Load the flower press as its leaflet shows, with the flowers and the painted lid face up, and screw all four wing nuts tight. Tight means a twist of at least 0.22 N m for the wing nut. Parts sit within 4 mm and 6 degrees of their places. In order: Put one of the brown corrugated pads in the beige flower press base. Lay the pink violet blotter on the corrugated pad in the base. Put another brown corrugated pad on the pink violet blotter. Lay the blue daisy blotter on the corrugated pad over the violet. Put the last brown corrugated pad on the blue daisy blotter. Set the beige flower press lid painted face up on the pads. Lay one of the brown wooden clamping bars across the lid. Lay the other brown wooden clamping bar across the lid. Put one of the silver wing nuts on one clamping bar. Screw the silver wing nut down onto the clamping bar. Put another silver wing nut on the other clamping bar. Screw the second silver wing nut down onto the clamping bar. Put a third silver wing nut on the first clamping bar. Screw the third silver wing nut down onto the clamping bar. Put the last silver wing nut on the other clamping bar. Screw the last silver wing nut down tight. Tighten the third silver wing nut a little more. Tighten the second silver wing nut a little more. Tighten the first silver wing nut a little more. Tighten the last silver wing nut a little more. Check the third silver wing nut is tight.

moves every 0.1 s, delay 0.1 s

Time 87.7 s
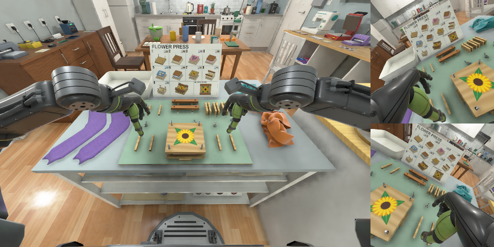C546 R536580327480598499500501600047t515505624i515589625m506543574r490540566l479539560e619548281 L464581326520598500501500400077t515508624i520399626m505431619r490460566l479461560e384557283 E500546

Lt500503499i503496499m501475502
Li501498500
hold
hold
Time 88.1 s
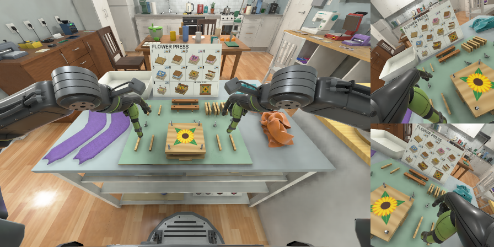C546 R536580327480598499500501600047t515505624i515589625m506543574r490540566l479539560e619548281 L464581326520598500501500400096t515512623i524394624m506394626r490460566l479461560e384557283 E500546

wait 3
Rt500499500i500501500m500500502
Rt500495500i502506500m499501514
Rt500490500i506512500m498518538
Rt500486499i507513499m500549546
Rt500490499i506507499m501558533
Rt500493499i503505499m502545513
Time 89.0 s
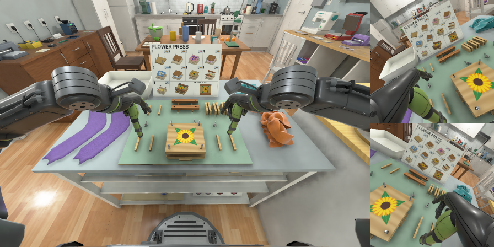C546 R536580327480598499500501600071t515495624i520601625m505560613r490540566l479539560e619548281 L464581326520598500501500400096t515512623i524394624m506394626r490460566l479461560e384557283 E500546

Rm501518500
Rm500507500
hold
hold
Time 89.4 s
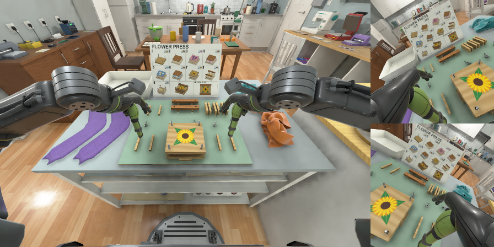C546 R536580327480598499500501600096t515488623i523606624m506606626r490540566l479539560e619548281 L464581326520598500501500400096t515512623i524394624m506394626r490460566l479461560e384557283 E500546

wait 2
R493500510500500499500t500508502i500494502m500495500 L489496499500500499500t500492501i500506501m500504499
R484501522500500498500t500516502i500485502m500488500 L476494499t500483501i500515501m500511499
R476501533500500497500i500487501 L462492500500500498500i500514501m500511500
R471501541501500496500i500491499m500489500 L454490500500501498500t499487500i500512500m500513500
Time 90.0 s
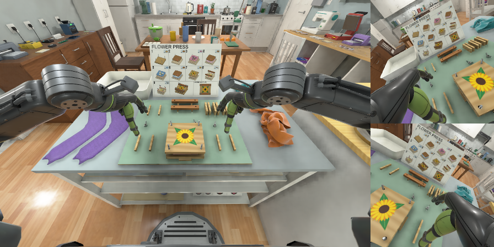C546 R532581334482598499500501600084t514497624i523595627m506598626r490540566l479539560e612548289 L458580327521598500501499400082t516500624i523405626m506402625r490460566l479461560e377557274 E500546

R469502545501499495500i501493499m500489500 L450489499500501498500t499486500i500511500m500513500
R469502546501499495500i501490500m500488500e458495531 L450489499500500498500t500485500i500511500m500512500
R469502546501500496500t500501498i500488500m500488500e455494528 L453489499501500498500t500486500i500511500m500512500
R469502547501500496500t500506499i500488500m500488500e453495525 L458490499501500498500t500490500i500512500m500512500
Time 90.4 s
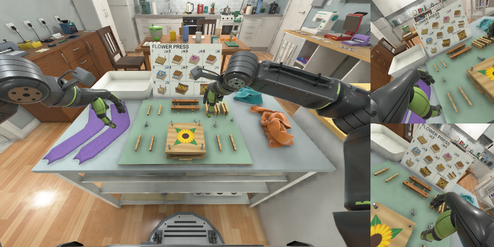C546 R519582353489599499499501600065t515504625i524584626m506584626r490540566l479539560e594546303 L437576327524597499500499400051t515484624i523419626m506417625r490460566l479461560e369556254 E500546

R469502547501500495500t500509500i500495500m500495500 L467493499t500491500i500512500m500512500
R469502547502500495500t500510500i500495500m500495500 L477494500500500499500t500497500i500506500m500511500
R471505545502500496500t500511500 L489496500t500498500i500505500m500505500
R474510541501499497500t500502499i500496499m500496499l500500499 Lt500501500i500502500m501500500
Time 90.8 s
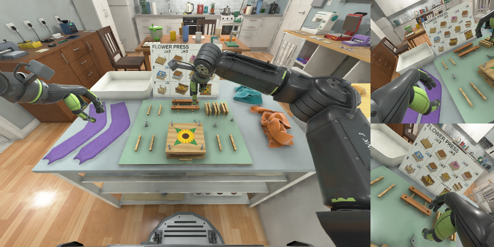C546 R505584374496600499499501600046t515514625i524575626m506575626r490540566l479539560e572546311 L424573327526597500500500400028t515475624i523431626m506431625r490460566l479461560e368555246 E500546

R483520528501500498500t500503500i500499500m500499500l500501500 Lt501492498i500506499m500503499r500499499l500500499
R492530514502500499500t500503500i500499500m500498500 Lt500498500i500501500m500502500r500499500l500500499
R498530504t501509499i499497500m500496499r500500498l501500498e495514502 Lt501491498i500505499m500505499r500500499
R501524500501500500500t500503500i500499500m500499500r499500500l501500500e499511501 Lt500503501i500499500m500499500r500500501
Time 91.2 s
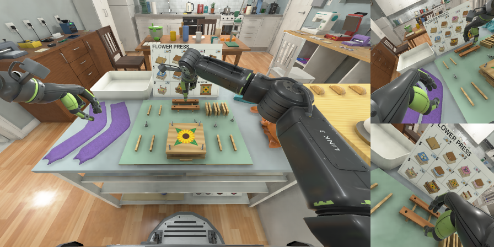C546 R499592384499600499498501600039t515518625i524573625m506573625r490540566l478539559e562550313 L424573327526597499500500400021t515471623i523435625m506434625r490460566l479461559e368555246 E500546

R502513499t500499500i500502500m500502500r500500501e499506501 Lt500502501i500498500m500499500l500500501
Rr500500501l500500501 L500499499
Ri500502500
hold
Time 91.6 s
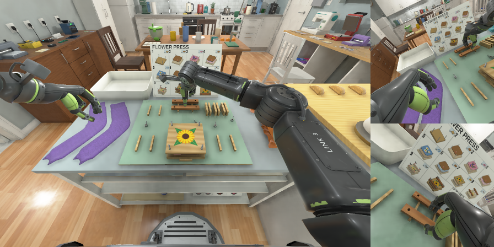C546 R499599384499600500498500600038t515520624i524573625m506573625r490540566l479539559e562553313 L424574327526597500500500400024t515472624i524434625m506433625r490460567l479461560e368555246 E500546

hold
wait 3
R501499500 L502498499
hold
R501499499
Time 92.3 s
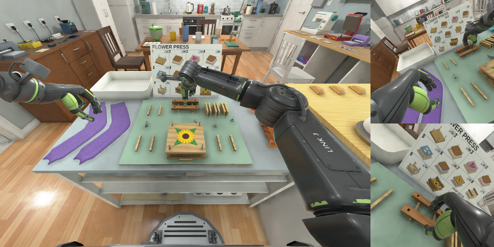C546 R499599385499600500498500600038t515520624i524573625m506573625r490540566l479539559e562553313 L424573327526597500500500400024t515472624i524433625m506433625r490460567l478461560e368555246 E500546

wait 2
R501505499
R502512498
R502515498
R501514499
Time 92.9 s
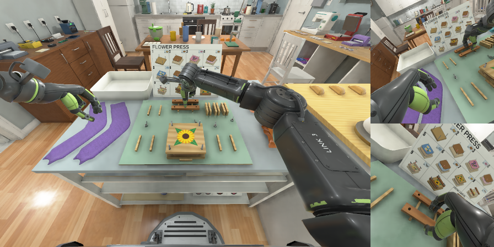C546 R499603384499600500498500600038t515520624i524573625m506574625r490540566l479539559e563556313 L424573327526597500500500400024t515472624i524433625m506433625r490460567l478461560e368555246 E500546

R501514499
R501513499t500505500i500495500m500495500
R501507499
Rt500505500i500495500m500495500
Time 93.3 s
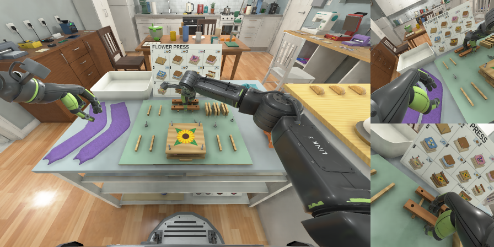C546 R499609384499600500498500600034t515522624i524571625m506571625r490540566l479539559e563559313 L424573327526597500500500400024t515472624i524433625m506433625r490460567l478461560e368555246 E500546

Rt500504500i500495500m500495500
Rt500504500i500495500m500495500
Rt500504500i500495500m500495500
R501499499t500504500i500495500m500495500
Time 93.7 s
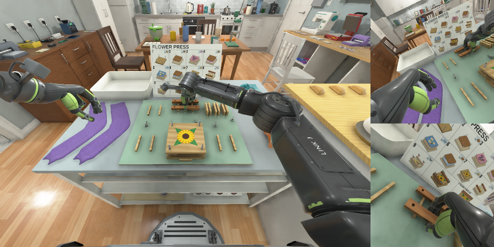C546 R499609384499600500498500600024t515527624i524566625m506566625r490540566l479539559e563559313 L424573327526597500500500400024t515472624i524433625m506433625r490460567l478461560e368555246 E500546

Rt500501500i500499500m500499500
Rt500506498i500498499m500498499r500500499l500500499
Rt501511497i499496498m500497498r500500497l500500497
R501497499t501512497m500495498l501500497
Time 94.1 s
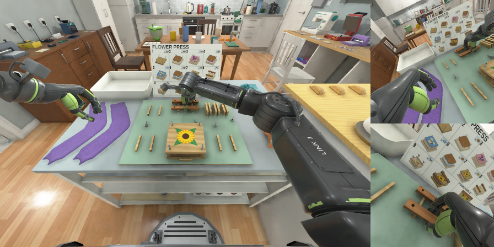C546 R499609384499600500498500600020t515528624i524564625m506564625r490540565l479539558e563559313 L424573327526597500500500400024t515472624i524433625m506433625r490460567l478461560e368555246 E500546

R501486499t501512497i499494499m500494498r500500497
R501471499r500500497l501501498
R501457499l501500498e496476501
R500450496i499494498r500500497l500500498 L501499499
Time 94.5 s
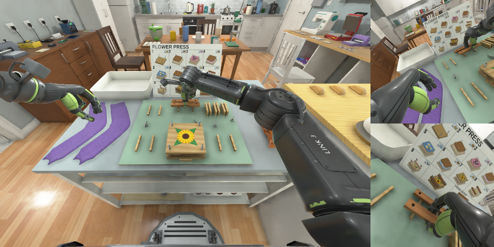C546 R499598384499600500498500600020t515529624i524564626m506564625r490540561l479540555e563553313 L424573327526597500500500400024t515472624i524433625m506433625r490460567l478461560e368555246 E500546

R500456480r500500497l500500498
R501468462
R502483450r500501498l500501498
R502494444e523492495
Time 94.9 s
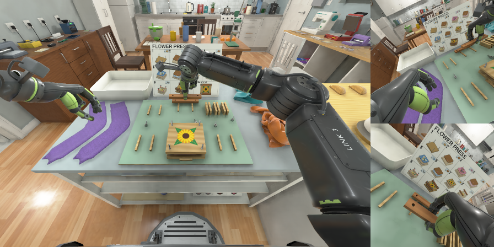C546 R499584370499600500498500600020t515529624i523563625m506563625r490540558l479540553e570545311 L424573327526597500500500400024t515472624i524433625m506433625r490460567l478461560e368555246 E500546

R501499442e519493495
R501500444r499501499l500501499e514495496
R501501452e509497497
R501503463
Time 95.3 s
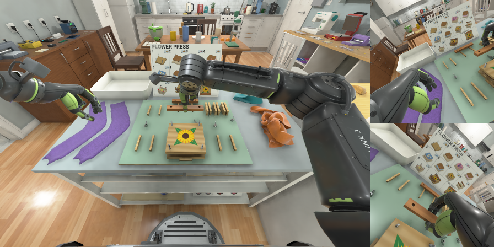C546 R499584348499600501498499600020t515529624i523563625m506563625r490541557l478541552e577543309 L424573327526597500500500400024t515472624i524433625m506433625r490460567l478461560e368555246 E500546

R501510477r500501499
R501514489
R501510496
hold
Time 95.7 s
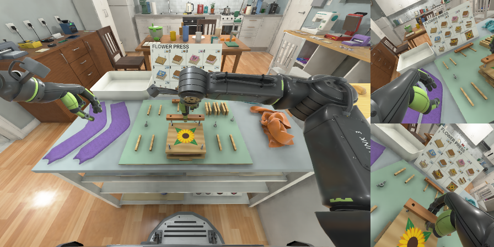C546 R500589342500600500498500600020t515529624i523563625m506563625r490542556l478541551e578545309 L424573327526597499500499400024t515472624i524433625m506433625r490460567l478461560e368555246 E500546

hold
hold
R501501499501500500500
R502504499
R502506499501500500500
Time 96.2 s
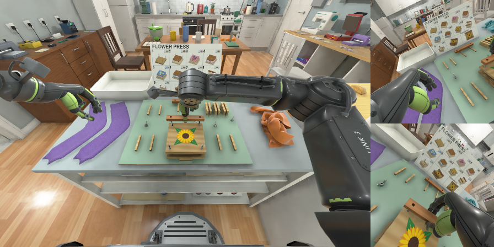C546 R500590342500600500498500600020t515529624i523563625m506563625r490542556l478541551e578546309 L424573327526597500500500400024t515472624i524433625m506433625r490460567l478461560e368555246 E500546

R501507499
R501509499
R501512499
R501513499
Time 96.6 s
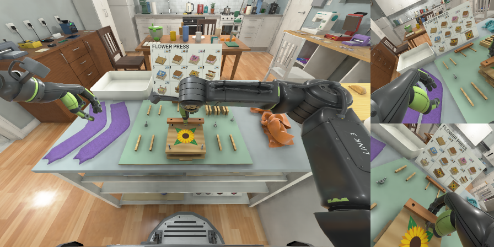C546 R500594342500600501498499600020t515529624i523563625m506563625r490542556l478541551e578548310 L424573327526597500500500400024t515472624i524433625m506433625r490460567l478461560e368555246 E500546

R501513499
R501508499
hold
hold
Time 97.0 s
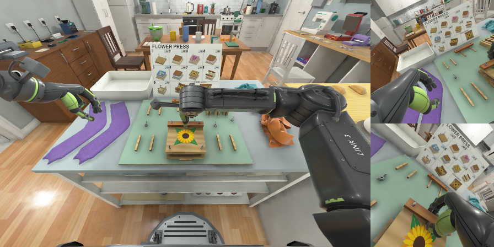C546 R500598342500600501498499600020t515529624i523563625m506563625r490542556l478541551e578550310 L424573327526597500500500400024t515472624i524433625m506433625r490460567l478461560e368555246 E500546

Rt500508498i500496499m500496498r500501499
Rt500503500i500499500m500499500r500501500
Rt500499500i500501500m500501500r500499500
Rt500497500i500503500m500503500r500499500
Rt500494500i500505500m500505500
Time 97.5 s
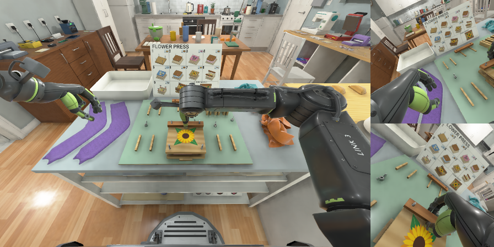C546 R500598342500600501498499600023t515528624i524565626m506565626r490542556l478541551e578550310 L424573327526597500500500400024t515472624i524433625m506433625r490460567l478461560e368555246 E500546

Rt500491500i500508500m500508500r500499504l500499501
Rt500491500i500506500m500506500l500498505
Rt500493500i500503500r500499507l500499504
R501497499t499495500l500499503
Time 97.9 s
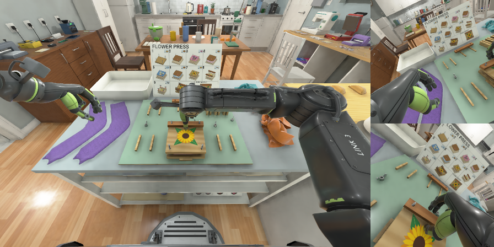C546 R500598342500600501498499600038t515519624i524573626m506573626r490541561l478540555e578550310 L424573327526597500500500400024t515472624i524433625m506433625r490460567l478461560e368555246 E500546

R501485499r500500504l500500502
R501471499t500501500r500500502e498483499
R501467499t500504500r500500502l501500502e498479498
R500471499
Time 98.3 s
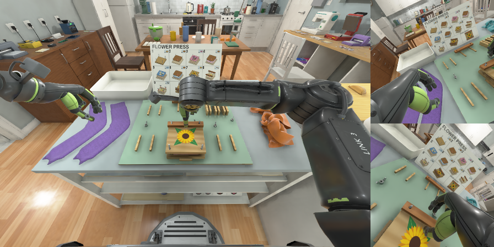C546 R500589341500600501498499600039t515518624i524573626m506573626r490540565l478540557e578545309 L424573327526597500500500400024t515472624i524433625m506433625r490460567l478461560e368555246 E500546

R501483500t500503500l501500502
R501493500
hold
hold
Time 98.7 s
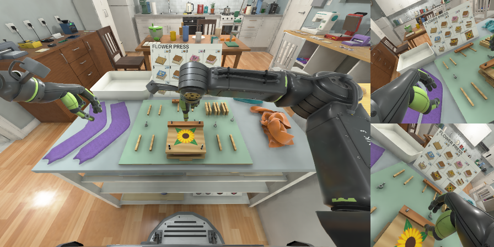C546 R500585342500600501498499600037t515521624i524573626m506573626r490540566l479540559e578543309 L424573327526597500500500400024t515472624i524433625m506433625r490460567l478461560e368555246 E500546

R500499512t500499500i500501500
R500499527
R501499541
R501499550
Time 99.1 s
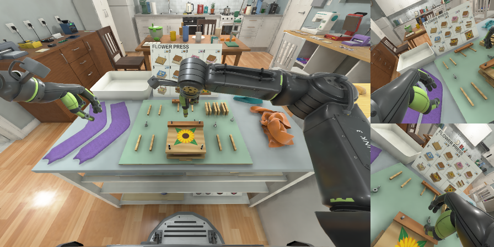C546 R500585352500600501498499600038t515520624i524573626m506573626r490540566l479540559e576544310 L424573327526597500500500400024t515472624i524433625m506433625r490460567l478461560e368555246 E500546

R501498555500500500500e483501504
R500498556e476500505
R500497557e470502505
R500498555e464504505
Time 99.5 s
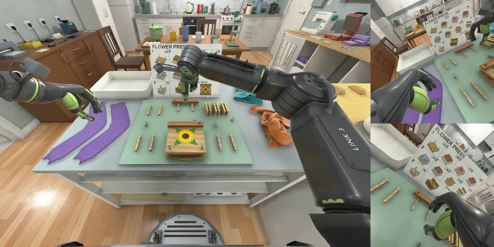C546 R499584377500600499498501600038t515520624i524573626m506573626r490540566l479540559e566545312 L424573327526597500500500400024t515472624i524433625m506433625r490460567l478461560e368555246 E500546

R501500548e462503504
R501502540501500500500
R501506533
R501518524
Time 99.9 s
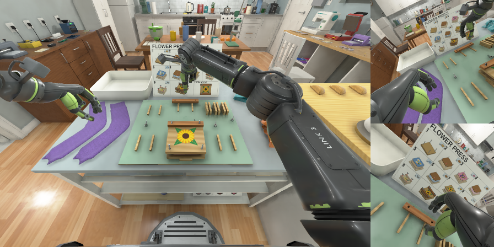C546 R499585395500600499498501600038t515520624i524573626m506573626r490540566l479540559e549546312 L424573327526597500500500400024t515472624i524433625m506433625r490460567l478461560e368555246 E500546

R501530514
R501531506
R501523501
R501512499
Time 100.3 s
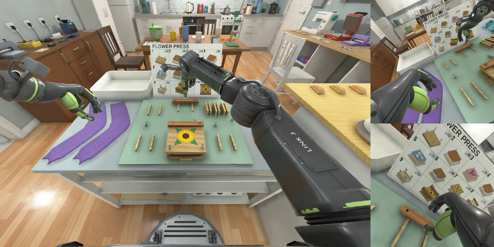C546 R499597399499600500498500600038t515520624i524573626m506573626r490540566l479540559e545553312 L424573327526597500500500400024t515472624i524433625m506433625r490460567l478461560e368555246 E500546

R501503498500501501500
hold
R501498499500500500500
R501499499
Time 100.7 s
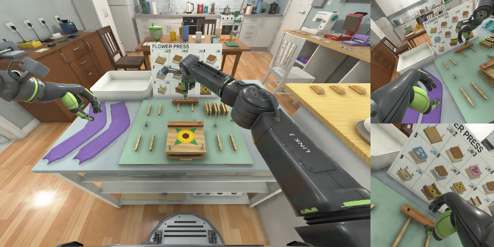C546 R499599400499600500499500600038t515520624i524573626m506573626r490540566l479540559e545554312 L424573327526597500500500400024t515472624i524433625m506433625r490460567l478461560e368555246 E500546

hold
R501500498
R501506498
R501512498
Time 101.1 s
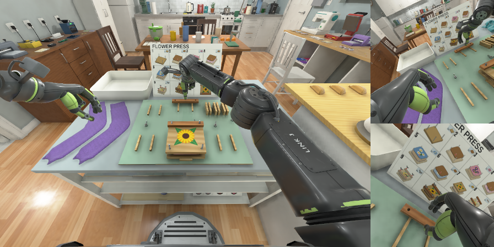C546 R498599399499600500499500600038t515520624i524573626m506573626r490540566l479540559e545554312 L424573327526597500500500400024t515472624i524433625m506433625r490460567l478461560e368555246 E500546

R501515499
R501515499
R500514498
R501512498t500505500i500494500m500494500
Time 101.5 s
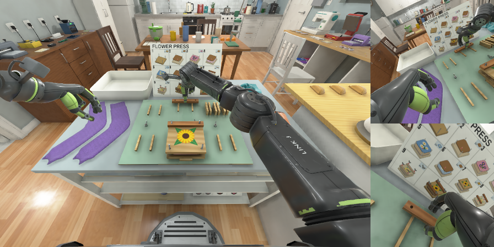C546 R498607399499600500499500600038t515520624i524573626m506573626r490540566l479540559e545558312 L424573327526597500500500400024t515472624i524433625m506433625r490460567l478461560e368555246 E500546

R501506499
R501501499i500494500m500494500
Rt500504500i500494500m500494500
Rt500504500i500494500m500494500
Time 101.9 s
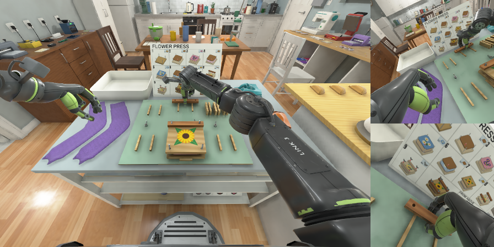C546 R498609399499600500499500600027t515525624i524567626m506566626r490540566l479540559e545559312 L424573327526597500500500400024t515472624i524433625m506433625r490460567l478461560e368555246 E500546

Rt500504500i500494500m500494500
Rt500499500i500493499m500499499
Rt500504499i499497499m500498499
Rt501510498i499497499m500496498r500500498l500500499
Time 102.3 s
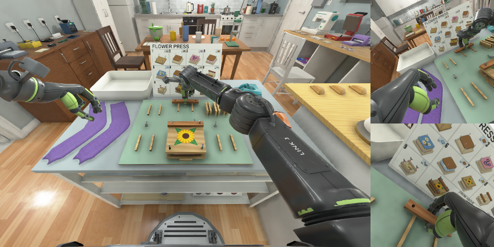C546 R498609399499600500499500600022t515525625i524561626m506562626r490540566l479540559e545559312 L424573327526597500500500400024t515472624i524433625m506433625r490460567l478461560e368555246 E500546

Rt501515497i499497499m500494498r500500497l500500497
R501495499t501513497i499495498
R501483499t501513497i499493498m499493498r500500497
R501467499t501512497r500500497l501501498
